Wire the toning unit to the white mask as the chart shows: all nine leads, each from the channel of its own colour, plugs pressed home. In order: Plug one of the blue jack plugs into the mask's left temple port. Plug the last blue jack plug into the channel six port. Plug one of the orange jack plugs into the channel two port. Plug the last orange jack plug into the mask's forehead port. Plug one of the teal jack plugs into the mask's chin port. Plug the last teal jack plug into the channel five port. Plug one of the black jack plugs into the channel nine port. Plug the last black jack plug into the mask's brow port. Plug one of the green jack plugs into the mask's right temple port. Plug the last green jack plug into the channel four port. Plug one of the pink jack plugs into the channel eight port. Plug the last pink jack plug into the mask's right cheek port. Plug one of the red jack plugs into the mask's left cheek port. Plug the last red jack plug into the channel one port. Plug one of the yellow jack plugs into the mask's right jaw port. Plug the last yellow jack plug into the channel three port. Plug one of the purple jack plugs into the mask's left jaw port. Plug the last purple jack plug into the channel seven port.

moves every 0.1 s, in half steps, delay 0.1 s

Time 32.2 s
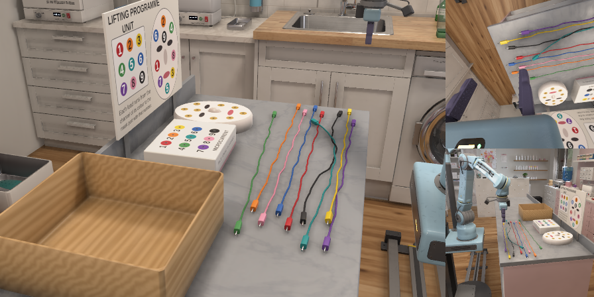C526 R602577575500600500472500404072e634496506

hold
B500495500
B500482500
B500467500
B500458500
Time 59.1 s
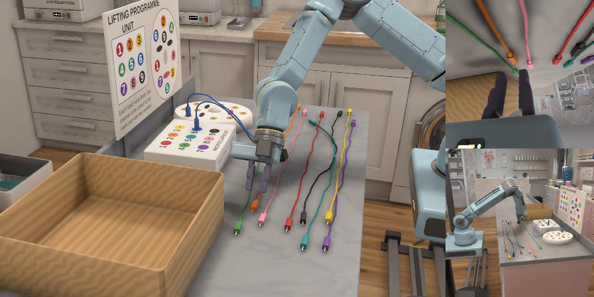C526 R521628460483582445596500471020e575538536

R499508498500500500497
R497516495
R496520496
R496520497
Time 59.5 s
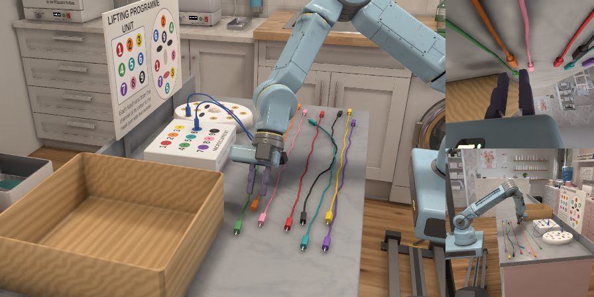C526 R521631459483582445596500471017e573539535

R499520498
R499518498
R500514500
R500510500
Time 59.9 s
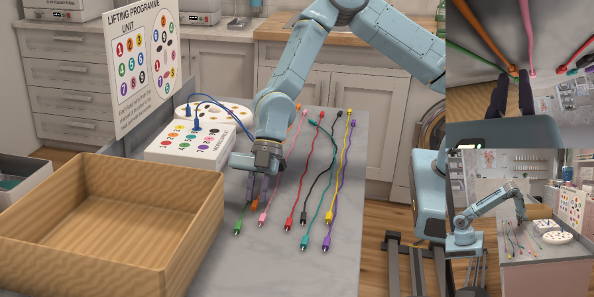C526 R521635459483582445596500471017e572542535

R500504500
R498500501500500500483
R496500502
hold
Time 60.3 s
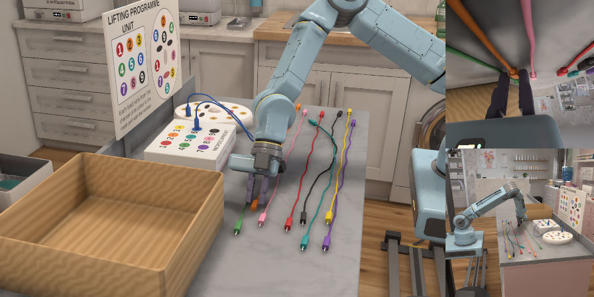C526 R520635459483582445596500471012e571542535

hold
R500500500
R502494504502498499500
R500482509504496498500
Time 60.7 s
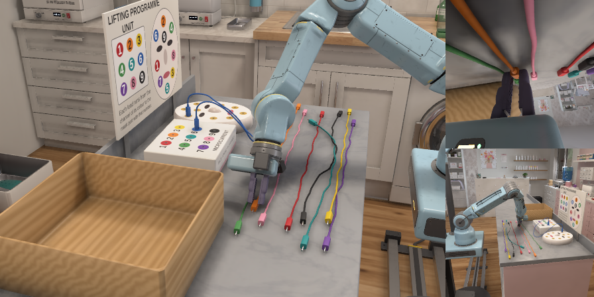C526 R520635459484582445596500472011e572542535

R495466516512492496500
R488452526521486494500
R480440532530482494500
R471432541535480494500
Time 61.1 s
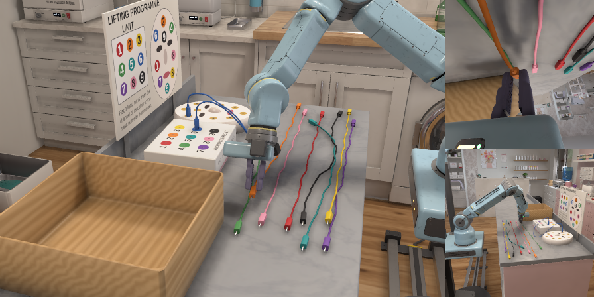C526 R518626465491590456598500481011e575535531

R466430544535480494500
R461434544536480496500
R456436546538480497500
R454440547539480498500
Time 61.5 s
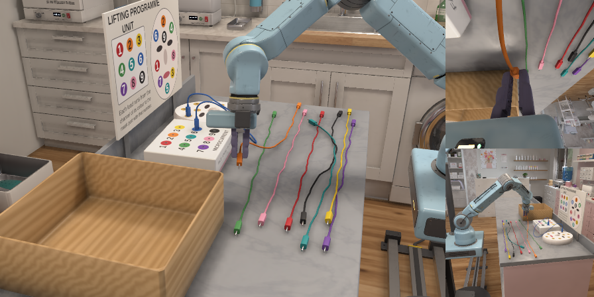C526 R509611475499598481600500496011e576530521

R451444551540480500500
R450450552540480500500
R444456554541482502500
R441462556543482506500
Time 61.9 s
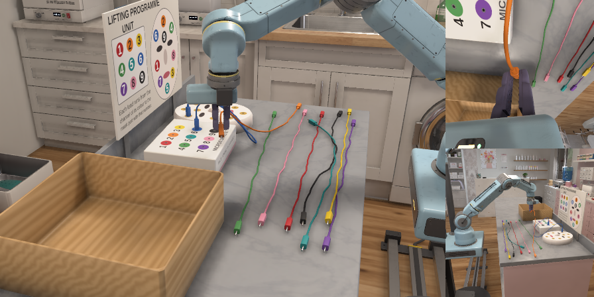C526 R498600486499599510599499510011e573531510

R440470559544482507500
R439478561546482506500
R439490561545482509500
R440496559546482511500
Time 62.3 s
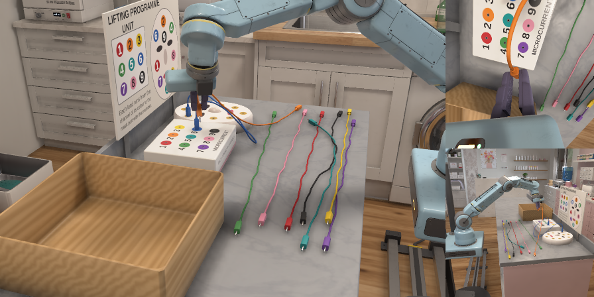C526 R485595499491591541597500523011e568537501

R446506553546482513500
R454516547546484513500e485526483
R469524536545484514500
R481530520541484515500
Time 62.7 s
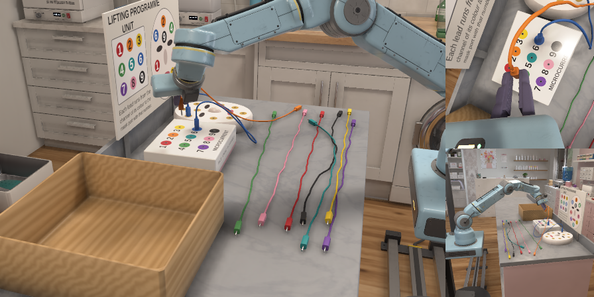C526 R476597509477571566594499534011e565542497

R489524510531488514500
R496518504520492508500
R499510503
hold
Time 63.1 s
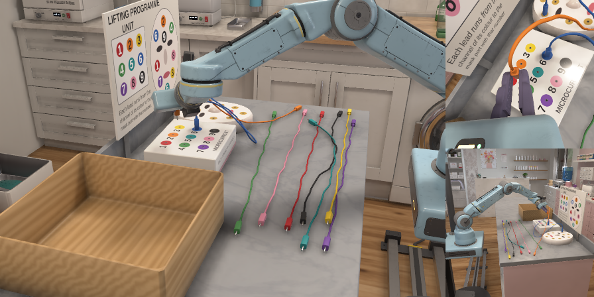C526 R475601511468558575592499539011e565543494

hold
R493504517502500499500
R485506532
R480514541
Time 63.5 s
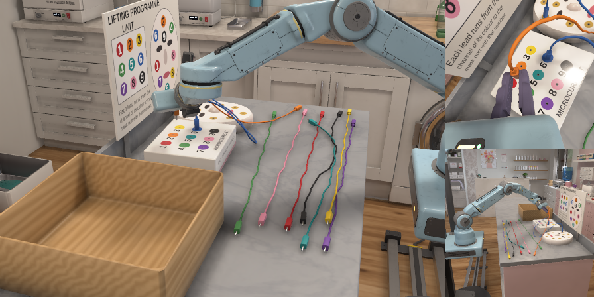C526 R473602514469558575592498539011e564544495

R483522537501500502500
R487532529
R492538520
R495540509
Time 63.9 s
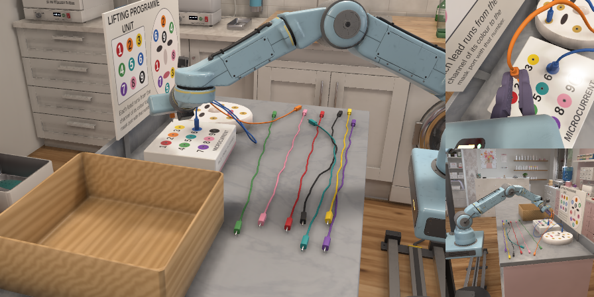C526 R470608521468557576592499539011e561549498

R499536503
R502530499
R502522499
R499516498
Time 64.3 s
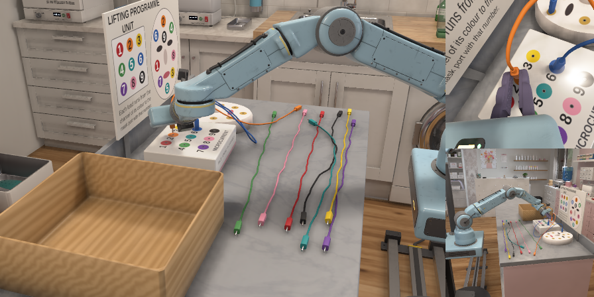C526 R470615521468557576592499539011e560552498

R500512500
R500512500
R500518500
R500524500
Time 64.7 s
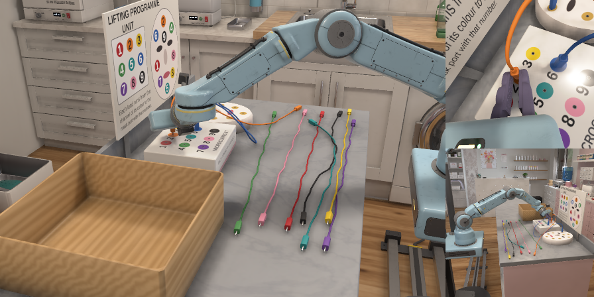C526 R470617521468557576592499539011e559553498

R500526500
R500530500
R500534500498500496500
R500526500
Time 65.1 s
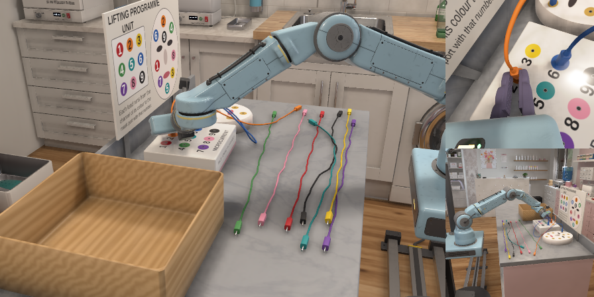C526 R470619521467556576592500539011e558554497

R498526501
hold
hold
R500510500
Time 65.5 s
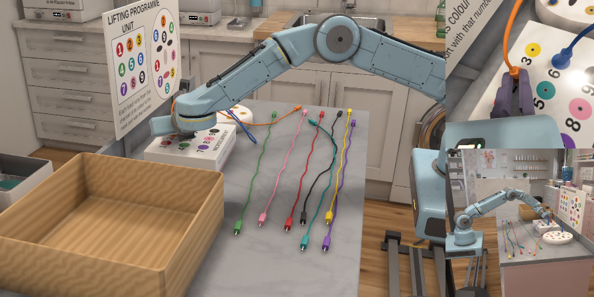C526 R470620521468556577592500539011e558555497

R500500500
R500498500
hold
R500496500
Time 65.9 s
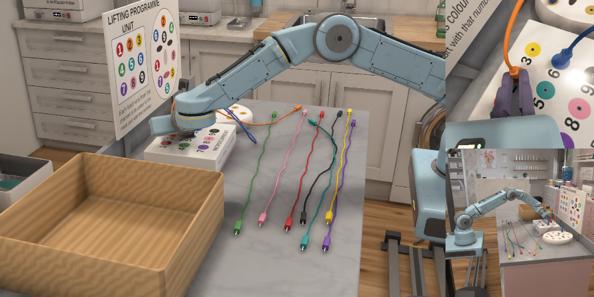C526 R470620521468557576592499539011e559554497

Re499500507
hold
hold
R500500500500500500510
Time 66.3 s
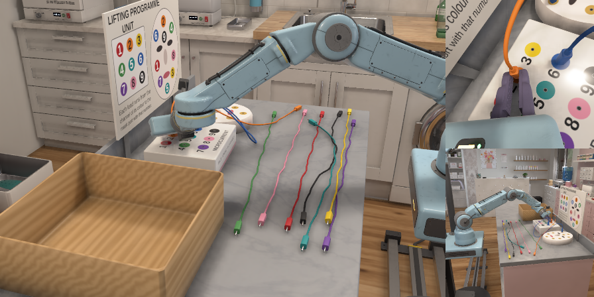C526 R470620521469558575592498539011e558555498

R501502502500500500509
R503502501
R504502500
R506494495
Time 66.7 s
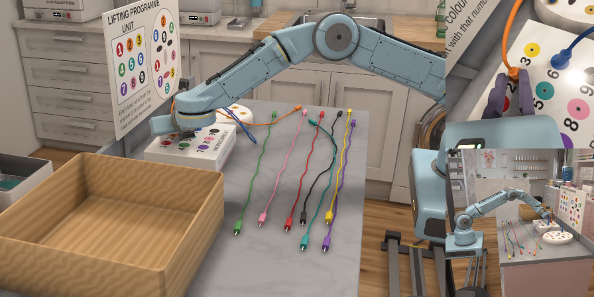C526 R471620521469558575592498539020e559554499

R507488488
R507488483
R507486483500504500500
R513472482495516498500
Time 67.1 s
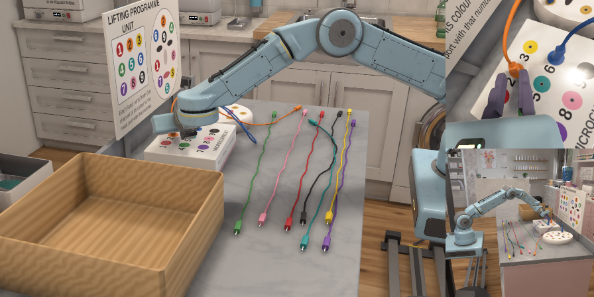C526 R472617518469558576592499538020e560552497

R523454480489530496500
R536438491483546497500
R547434510479556497500
R555436531477562498500
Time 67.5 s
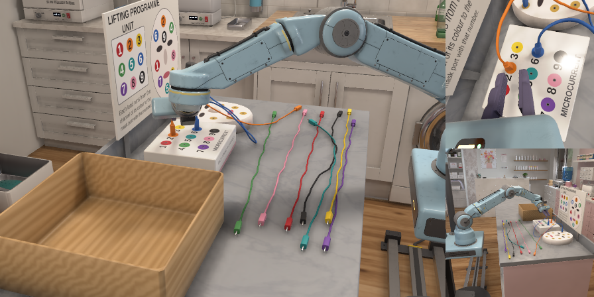C526 R480605516494566574600500509020e561551494

R559440542475564499500
R559446551475564503500
R556452555477562507500
R558456558478562509500
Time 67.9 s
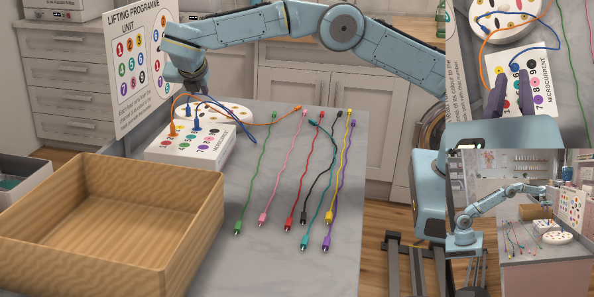C526 R492593527523579557593500463020e562548502

R559460560478564511500
R560462562482564513500e528462571
R561464564483564515500e538452577
R560468566486562516500
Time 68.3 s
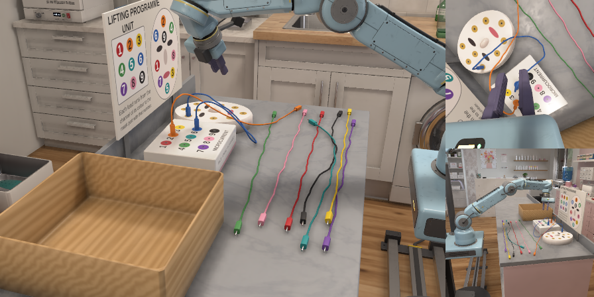C526 R505584539535588530566500425020e568539516

R560470566487564520500
R561474566488564521500
R561476564491560522500
R561482568495562522500
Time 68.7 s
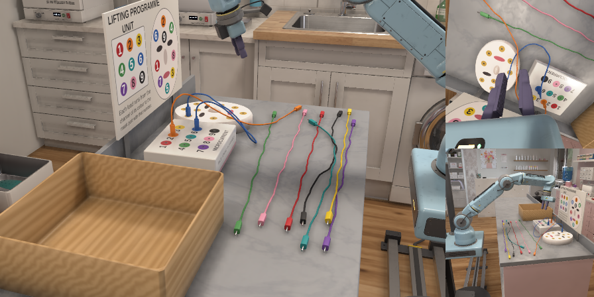C526 R518579554529595507524499403020e582526530

R560486566497562521500
R560490566500562522500
R561494570503562523500
R561502568507562523500
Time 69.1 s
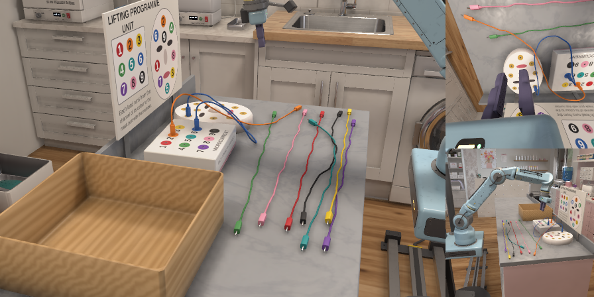C526 R531577568513599496478499403020e598516537

R559510569511562522500
R559518569512562521500
R558528567514562520500
R553540563515562517500
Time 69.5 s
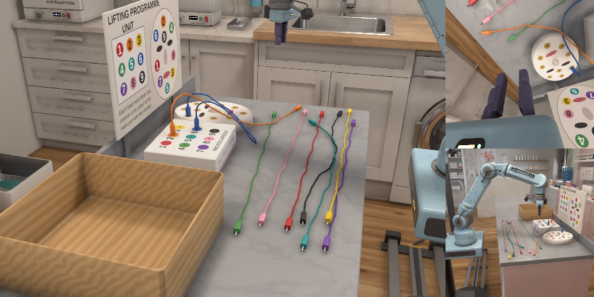C526 R544581583497600503435500424020e610509537

R548550557517562516500
R542566553520564513500
R535572543521562510500
R526580534522562509500
